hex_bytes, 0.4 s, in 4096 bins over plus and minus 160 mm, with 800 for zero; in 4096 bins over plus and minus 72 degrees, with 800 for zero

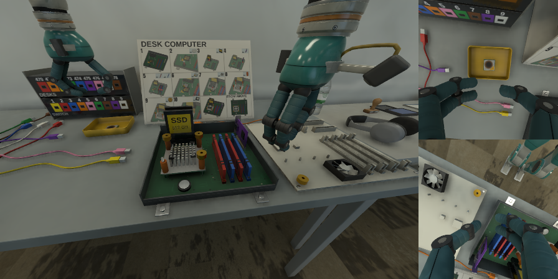R 139 134 217, -1 100 1, -81 0 -59, 24, tips 0 -21 145, 12 20 146, -12 20 146. L -337 111 408, -3 100 9, 98 1 20, 33, tips 0 26 130, 12 -24 131, -12 -25 131. Base. Head -8 33. Camera 236, 0 54 84, 100 0 0

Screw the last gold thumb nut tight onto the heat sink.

A226C8A4080C7FF7EDD08800800800800800800800800800800800800800800800BC6800800800800800800800800800800800800800800
